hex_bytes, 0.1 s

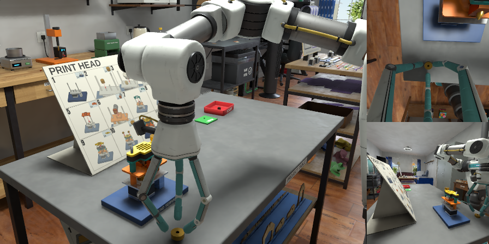R -10 378 493, 0 100 0, 90 0 43, 31, tips 0 -22 199, 19 11 199, -19 11 200. Base. Camera 415, 0 34 94, 100 0 0

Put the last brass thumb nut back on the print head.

7FA802825800800800D26800800800800800800800800800800800800
